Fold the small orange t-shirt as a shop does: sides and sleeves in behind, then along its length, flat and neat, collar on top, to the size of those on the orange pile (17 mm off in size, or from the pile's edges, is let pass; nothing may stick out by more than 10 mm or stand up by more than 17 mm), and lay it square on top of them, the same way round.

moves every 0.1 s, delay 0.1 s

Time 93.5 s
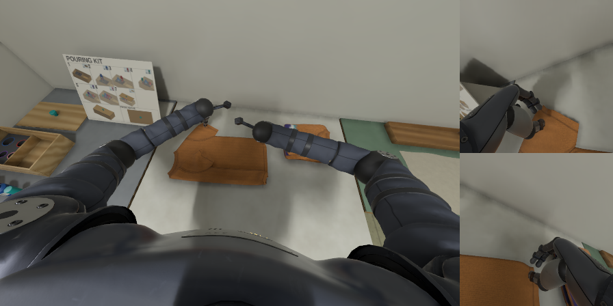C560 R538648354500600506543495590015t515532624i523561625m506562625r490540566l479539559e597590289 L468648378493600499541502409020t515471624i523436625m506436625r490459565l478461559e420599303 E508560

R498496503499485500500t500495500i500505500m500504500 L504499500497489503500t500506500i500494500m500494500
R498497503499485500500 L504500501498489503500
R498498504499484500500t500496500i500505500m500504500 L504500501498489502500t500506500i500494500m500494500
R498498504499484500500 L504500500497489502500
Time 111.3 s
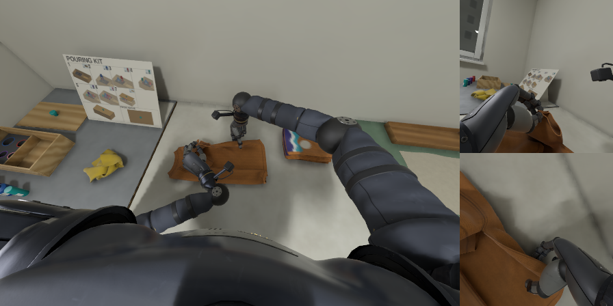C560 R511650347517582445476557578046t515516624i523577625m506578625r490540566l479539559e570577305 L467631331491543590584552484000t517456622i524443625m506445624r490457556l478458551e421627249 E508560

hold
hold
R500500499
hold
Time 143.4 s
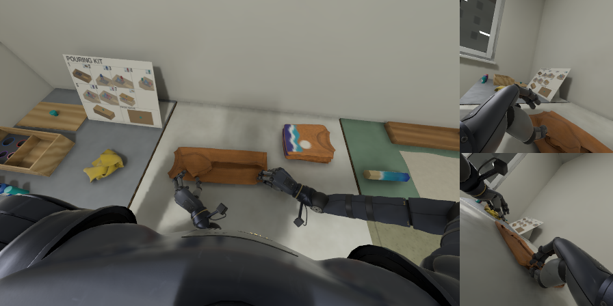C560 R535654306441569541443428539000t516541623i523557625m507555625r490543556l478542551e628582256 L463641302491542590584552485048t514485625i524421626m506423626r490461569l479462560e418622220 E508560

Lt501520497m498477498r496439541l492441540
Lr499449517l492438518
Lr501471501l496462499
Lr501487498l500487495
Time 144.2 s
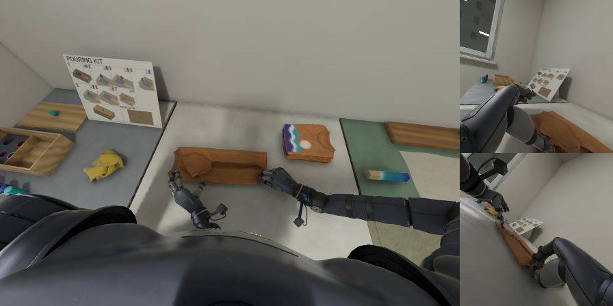C560 R535654306441569541443428539000t516541623i524557625m507555624r490543556l478542551e628582256 L463641301492542591584552484096t515512623i521395625m504394625r487396622l472398603e417622220 E508560

R501496499 L509497496499507506500t500488502i500504501m500502500r500504500l501503502
R502494498 L512497494498510508500t500498500i500503500m500505500r500504500l500501501
R503492498500501499500 L516497494498512509500t500499499m500505500r500504500l500502501
R502491499499501499500 L519498494498513510500m500505500r500504500l500503502
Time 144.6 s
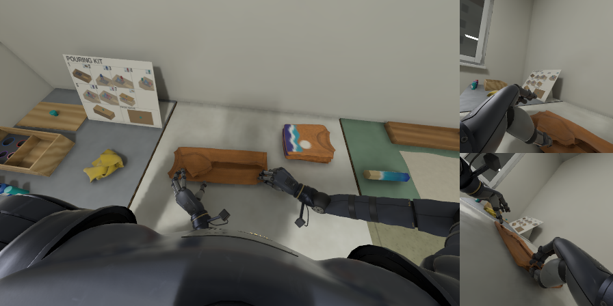C560 R535652305442570541443429540000t516541623i524557625m507555624r490543556l478542551e630581255 L467640300498543590576559474085t515500626i521403627m504398625r487400622l472400604e415621220 E508560

R501491499499501499500 L521498494498513511500t500498499i500501498m500505500r500504500l500504502
R500490499 L522499495498514511500i501502498m500505500r500504500l500503502
R501490500500501499500 L522499495498514511500t500496501i500495499m500501500r500502500l500501501
R501490501499502499500 L523500495498514511500t500487501i500499500m500504500r500504500l500503501
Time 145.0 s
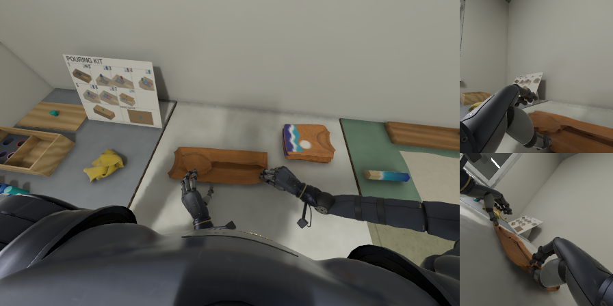C560 R536648305443571541442430542000t516541623i524557625m507555625r490543556l478542551e632578252 L478639297510547588556570456079t516501624i521406626m504405625r487405622l472405607e411620222 E508560

R499489500 L524500496498514511500t499494500i500503499m500505500r500505500
R499488501499501499500 L524501496498514510500t499498499i500508499l500504502
R499487502499501499500 L523502497498513510500t500500499m500505500r500505500l500503501
R498488501499501499500 L523503497498513511500t500499500i500506499m500505500r500505500
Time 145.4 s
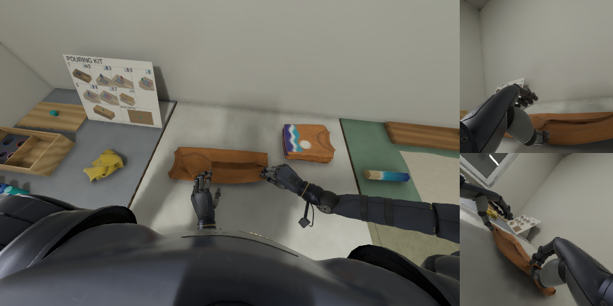C560 R536643305445573541442431544000t516541623i524557625m507555625r490543556l478542551e633576250 L488639295518552584536575445069t515493625i521408626m504410625r487409622l473410609e411620223 E508560

R498488502 L523504498498514511500t500493500i500499500m500502500r500503500
R498489502500501500500 L522504498498514511500t500496500i500503500m500503500r500503500l500502500
R498491501500501499500 L521505499497514511500t500495500i500505500m500505500r500505500l500504500
R498494501 L521505499497514511500i500509500l500504500
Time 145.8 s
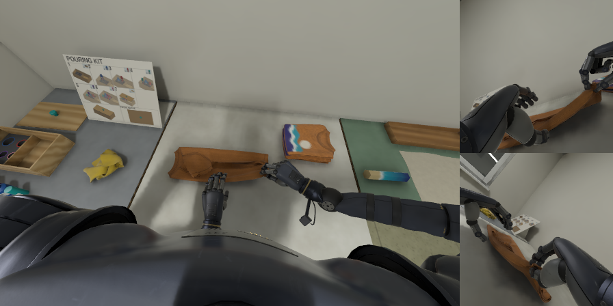C560 R535638306447574541442432545000t516541623i524557625m507555625r490543556l478542551e634574248 L498641294525558577511578438062t515489624i521410625m504413625r488414622l473412609e410620227 E508560

R499496501 L519506499498514510500i500505500m500505500r500504500l500503500
L517507501498513510500i500501500m500501500
L516508502498512510500t500493500i500502500m500502500e498502514
L514508502498510508500t500499500m500501500
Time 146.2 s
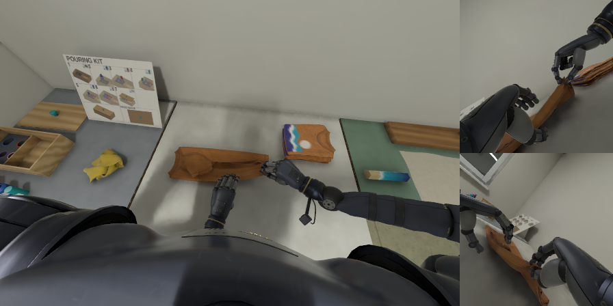C560 R535636306447574542442433546000t516541623i524557625m507555624r490543556l478542551e635573248 L508645294530567568482574435054t515487624i521417625m504419625r488419622l473417610e409621233 E508560

L511508502499508506500t500494500i500504500m500503500
L508506502499505504500t500503500i500501500m499500500
L505506501499503502500m500499500
L503504501m500499500
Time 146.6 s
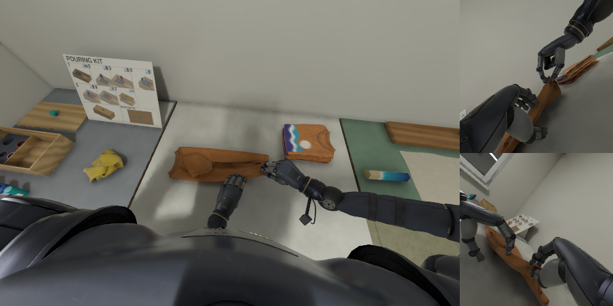C560 R535636306447574542442433546000t516541623i524557625m507555624r490543556l478542551e635573248 L512648295531570564470571436047t515483624i521420625m504421625r488419622l473417610e410622235 E508560

L501502501
hold
L500500500
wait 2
L501500502
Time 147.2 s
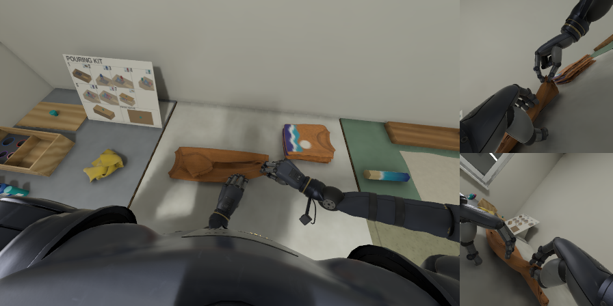C560 R535636306447574542442433546000t516541623i524557625m507555624r490543556l478542551e635573248 L513649295531571564469571437051t515486624i521420625m504420625r488419622l473417610e411622236 E508560

L503501506t500501500i500499500m500499500r500499500
L505501511501499500500
L505501515501498500500t500502500l500499500
L505500518501498499500i500499500m500499500
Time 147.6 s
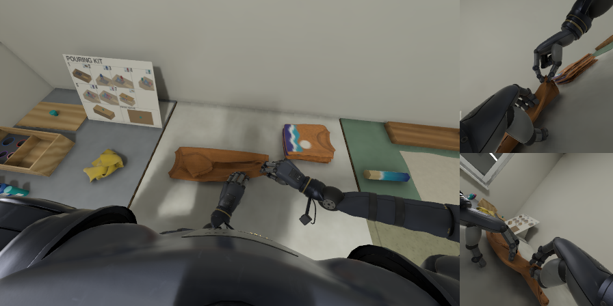C560 R535636306447574542442433546000t516541623i524557625m507555624r490543556l478542551e635573248 L515649298531570564469571437052t515487624i521419625m504419625r488418622l473417610e412623237 E508560

L504500518501498499500t500502500i500498500m500499500r500499500l500498500
L503500518500499500500
L501500518t500503500i500498500m500498500r500498500
L499500518l500499500
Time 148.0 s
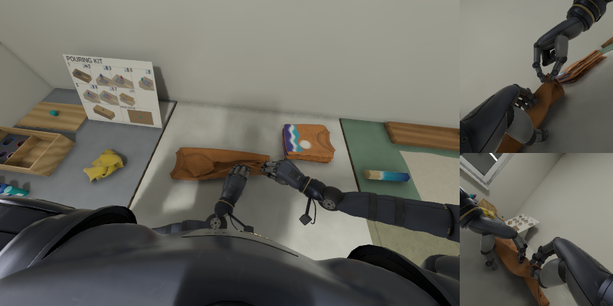C560 R535636306447574542442433546000t516541623i524557625m507555624r490543556l478542551e635573248 L516649308530570565471572437055t515488624i521418625m504418625r488417622l473415610e416625241 E508560

L496500516t500504500i500498500m500498500r500498500
L493500512
L489499508t499504500i500498500l500499500
L484500506499501501500t499504500e484492508
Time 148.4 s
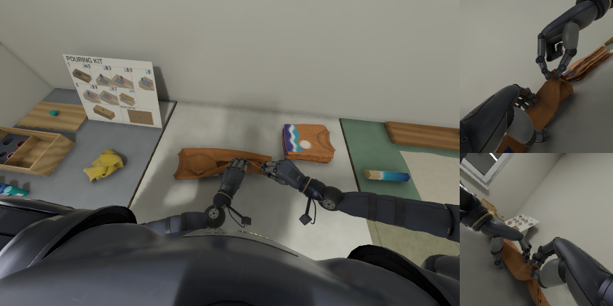C560 R535636306447574542442433546000t516541623i524557625m507555624r490543556l478542551e635573248 L513649313530570565471572437058t516489624i521416625m504416625r487416622l472414610e414624244 E508560

L481500505498502501500t499504500m500499500r500499500
L479500504498503501500t499504500
L478500504498503501500t499505500m500499500l500499500
L478501503497502501500
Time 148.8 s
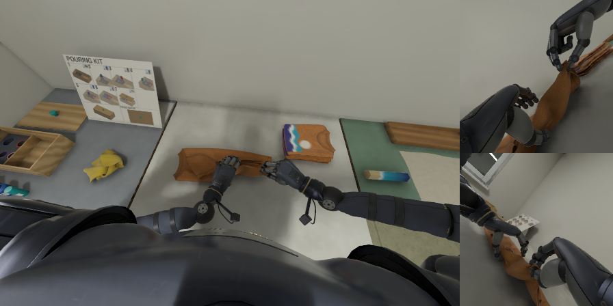C560 R535637306447574542442433546000t516541623i524556625m507555624r490543556l478542551e635573248 L505649314531572562468570436060t516490624i521415625m504416625r487415622l472413610e407620246 E508560

L478501503497502501500t498505500i500499500m500499500r500499500
L478501503497502502500
L480501502497502502500
L485501502498502502500
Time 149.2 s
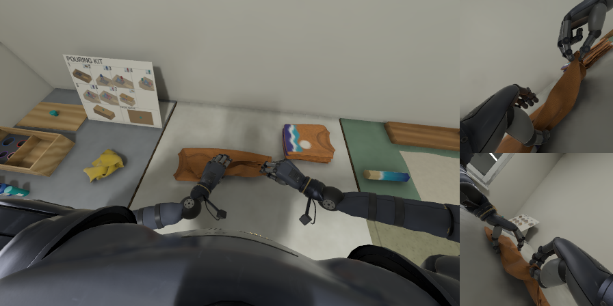C560 R535637306447574542442433546000t516541623i524556625m507555624r490543556l478542551e635573248 L495649316531576557464565433062t516492625i521415625m504415625r487414622l472412609e395612248 E508560

L490501501
hold
L499501500
Lt498504499
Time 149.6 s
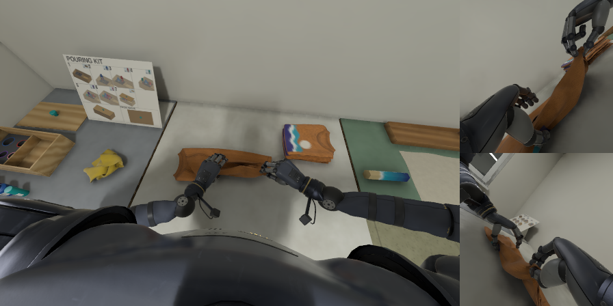C560 R535637306447574542442433546000t516541623i524556625m507555624r490543556l478542551e635573248 L492649316531577556463564433062t515492624i521415625m504415625r487414622l472412609e393610248 E508560

hold
Lt499500500i500502500m500502500r500502500l500502500
L499502498t500495500i500503500r500506500l500507500
L499502497501499499500t500489500i500506500m500503500r500506500
L499502497502498499500t500484499i500508500m500505500r500506500l500505499
L499501497502498499500t500487499i500507499m500505499r500505500l500503500
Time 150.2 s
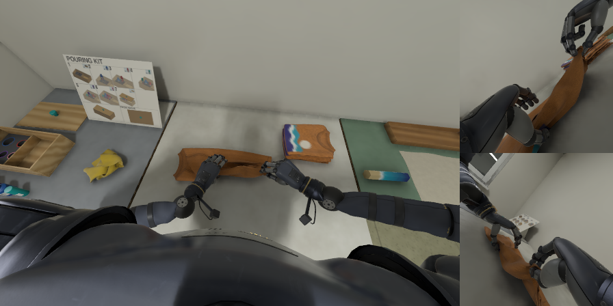C560 R535637306447574542442433546000t516541623i524556625m507555624r490543556l478542551e635573248 L492650315531576557463565433055t515488624i521418625m504417625r487419622l472418610e393611247 E508560

L499501497502498499500t501487498i500509499m500507499r500506500l500505500
L499501496502499499500t500505501i500501500m500503500r500502500l500501500
L499501496502499499500m500502501
L498502497502498499500t499506502i500500501m500502501r500501500l500501500
